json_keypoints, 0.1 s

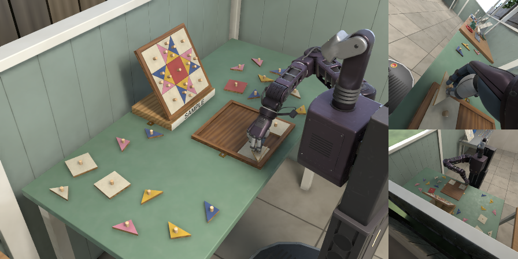R 288 16 76, 0 0 -100, -9 100 0, 4, tips 12 31 105, 21 47 106, 5 48 105, -9 34 50, -18 34 45. Base. Camera -301 928 1011, 55 -55 -63, -70 -71 1
{"arm": {"points": [288.4, 16.2, 195.8, 289.3, 4.3, 75.8, 287.1, 28.1, 75.8], "thumb": [11.8, 31.3, 104.9], "index": [21.0, 47.1, 105.6], "middle": [4.7, 48.5, 105.1], "ring": [-8.6, 34.5, 49.6], "little": [-18.2, 34.0, 45.2]}, "base": [0.0, 0.0, 0.000]}

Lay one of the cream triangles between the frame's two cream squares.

{"arm": {"points": [301.2, -30.9, 195.6, 302.0, -40.7, 75.6, 300.0, -20.8, 75.6], "thumb": [13.0, 38.7, 102.7], "index": [19.5, 43.5, 104.6], "middle": [4.7, 46.0, 103.7], "ring": [-8.8, 34.7, 49.5], "little": [-17.8, 34.0, 45.0]}}
